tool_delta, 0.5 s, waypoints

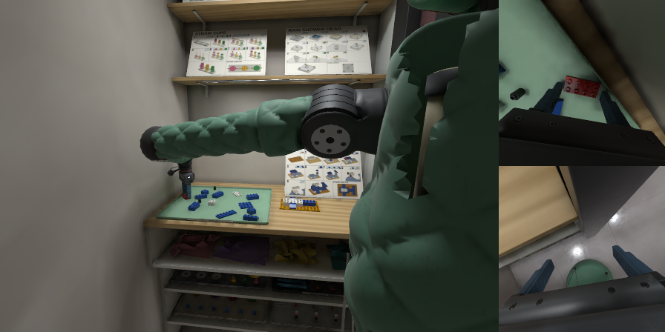R 585 448 781, 11 94 32, 95 0 -32, 110. L -341 447 1282, 0 100 0, -51 0 86, 70. Base. Camera 472, 0 22 98, 100 0 0

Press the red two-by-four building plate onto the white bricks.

R500500500500500500500 L500500506500500500500 B500500500
